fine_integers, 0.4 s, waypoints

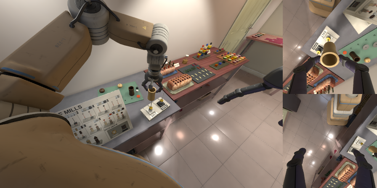R 375 -167 438, 0 0 -100, 0 100 0, 126, tips 0 -74 146, 0 74 147. L 464 183 265, 13 5 -99, -29 96 1, 42, tips 0 29 146, 0 -30 146. Base. Head 30 48. Camera 85 38 679, 58 33 -75, 50 -87 0
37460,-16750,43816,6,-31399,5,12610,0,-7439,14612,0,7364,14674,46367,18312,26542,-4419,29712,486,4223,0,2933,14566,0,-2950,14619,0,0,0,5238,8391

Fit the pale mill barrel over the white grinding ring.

37463,-16648,43838,2,-31404,16,12610,0,-7436,14613,0,7360,14675,46504,17506,26136,-4497,29695,374,2777,0,1270,14091,0,-516,13846,-14,3,-1,5228,8389
